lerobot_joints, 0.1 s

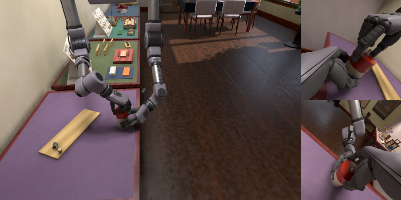R joints 2 -4 75 -146 77 87, 378 -36 101, 0 0 -100, 7 100 0, 37, tips 11 10 124, 23 79 126, 5 45 63, -12 43 56, -28 40 51. L joints 9 -5 43 89 -54 -48, 374 -33 41, -19 -91 -38, -98 21 0, 54, tips 14 -15 124, 24 -84 126, 5 -85 126, -12 -43 56, -28 -40 51. Torso joints 674. Base. Camera 1152 -79 706, -79 20 -58, 24 97 -1
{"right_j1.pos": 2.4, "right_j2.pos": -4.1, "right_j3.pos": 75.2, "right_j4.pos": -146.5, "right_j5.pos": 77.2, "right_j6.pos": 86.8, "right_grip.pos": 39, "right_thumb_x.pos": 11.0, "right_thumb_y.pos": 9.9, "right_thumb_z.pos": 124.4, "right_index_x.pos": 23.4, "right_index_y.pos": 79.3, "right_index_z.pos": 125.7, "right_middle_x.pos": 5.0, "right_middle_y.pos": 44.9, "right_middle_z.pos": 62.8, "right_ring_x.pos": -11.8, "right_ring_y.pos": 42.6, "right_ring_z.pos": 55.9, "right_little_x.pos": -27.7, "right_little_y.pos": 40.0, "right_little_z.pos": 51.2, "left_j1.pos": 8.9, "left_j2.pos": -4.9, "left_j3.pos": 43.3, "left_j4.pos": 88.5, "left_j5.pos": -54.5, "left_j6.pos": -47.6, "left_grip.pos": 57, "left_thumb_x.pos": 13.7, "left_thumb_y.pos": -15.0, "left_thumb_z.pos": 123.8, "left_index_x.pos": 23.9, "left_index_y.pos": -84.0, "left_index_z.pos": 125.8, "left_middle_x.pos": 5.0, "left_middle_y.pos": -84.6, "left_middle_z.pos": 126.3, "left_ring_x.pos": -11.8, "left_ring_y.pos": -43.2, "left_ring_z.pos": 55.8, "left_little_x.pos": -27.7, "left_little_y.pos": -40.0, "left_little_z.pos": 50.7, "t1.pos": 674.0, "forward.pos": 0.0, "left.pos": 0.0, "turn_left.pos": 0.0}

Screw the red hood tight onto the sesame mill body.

{"right_j1.pos": 2.1, "right_j2.pos": -4.1, "right_j3.pos": 75.6, "right_j4.pos": -146.4, "right_j5.pos": 76.9, "right_j6.pos": 87.3, "right_grip.pos": 23, "right_thumb_x.pos": 18.1, "right_thumb_y.pos": 27.9, "right_thumb_z.pos": 123.4, "right_index_x.pos": 21.4, "right_index_y.pos": 61.3, "right_index_z.pos": 122.7, "right_middle_x.pos": 5.0, "right_middle_y.pos": 44.9, "right_middle_z.pos": 62.8, "right_ring_x.pos": -11.6, "right_ring_y.pos": 42.2, "right_ring_z.pos": 56.1, "right_little_x.pos": -27.5, "right_little_y.pos": 40.0, "right_little_z.pos": 51.2, "left_j1.pos": 8.5, "left_j2.pos": -4.9, "left_j3.pos": 43.8, "left_j4.pos": 89.3, "left_j5.pos": -53.9, "left_j6.pos": -47.9, "left_grip.pos": 41, "left_thumb_x.pos": 19.8, "left_thumb_y.pos": -58.8, "left_thumb_z.pos": 108.1, "left_index_x.pos": 22.8, "left_index_y.pos": -58.1, "left_index_z.pos": 121.4, "left_middle_x.pos": 4.0, "left_middle_y.pos": -57.8, "left_middle_z.pos": 118.4, "left_ring_x.pos": -11.7, "left_ring_y.pos": -43.2, "left_ring_z.pos": 55.7, "left_little_x.pos": -27.3, "left_little_y.pos": -39.3, "left_little_z.pos": 51.4, "t1.pos": 674.0, "forward.pos": -0.1, "left.pos": 0.2, "turn_left.pos": 0.0}
